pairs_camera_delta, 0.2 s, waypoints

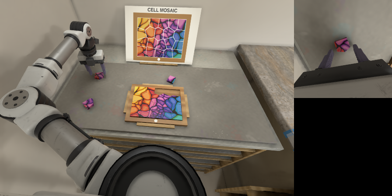R -269 -141 717, 0 60 80, 100 -8 6, 62. Base. Head 5 53. Camera 546, 0 -60 -80

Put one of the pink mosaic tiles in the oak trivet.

position x=+1 y=+6 z=+8 | base forward=+0 left=+0 turn_left=+0.0 | head pan=-0.2 tilt=-0.1
